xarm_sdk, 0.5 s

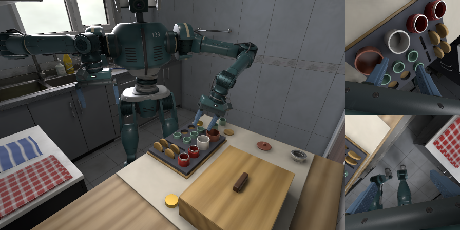R 367 -200 245, 0 0 -100, -1 -100 0, 110. L 422 192 111, 0 -41 -91, -18 -90 40, 58. Base. Camera 1050 -77 534, -86 19 -48, 23 97 -3
right.set_servo_cartesian([367.4, -200.3, 245.3, 179.9, -0.1, -0.5])
right.set_gripper_position(850)
left.set_servo_cartesian([421.8, 191.9, 110.8, 156.4, -3.9, -9.3])
left.set_gripper_position(447)
base.move(0.0, 0.0, 0.0)

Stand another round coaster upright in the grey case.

left.set_servo_cartesian([395.5, 276.9, 94.5, 159.0, 26.2, 16.5])
left.set_gripper_position(470)
base.move(0.0, -0.1, 0.0)
